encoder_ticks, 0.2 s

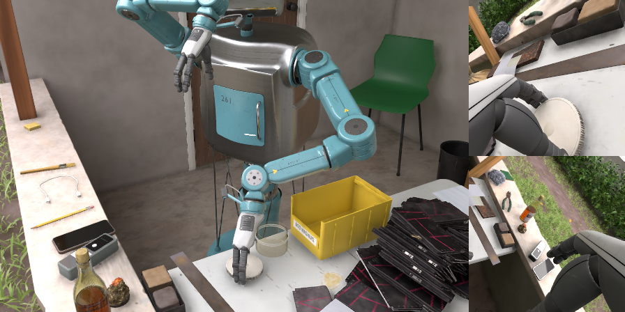R joints 139 7 -84 103 -87 96 -84, 408 43 419, 0 0 -100, 100 0 0, 96, tips 15 -12 123, 21 106 124, 4 106 125. L joints 75 50 -92 100 30 -67 89, 563 289 16, 0 0 -100, -92 -38 -1, 93, tips 15 6 125, 21 -99 126, 4 -105 125. Torso joints 241. Camera 1339 801 816, -73 -50 -46, -56 83 -1
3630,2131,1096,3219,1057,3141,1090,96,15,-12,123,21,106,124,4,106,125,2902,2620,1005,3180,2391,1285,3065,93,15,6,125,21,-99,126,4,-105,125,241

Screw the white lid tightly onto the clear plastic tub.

3631,2131,1097,3219,1057,3141,1090,96,15,-12,123,21,106,124,4,106,125,2926,2639,1026,3226,2419,1232,3063,75,16,-13,128,21,-84,127,4,-101,125,241
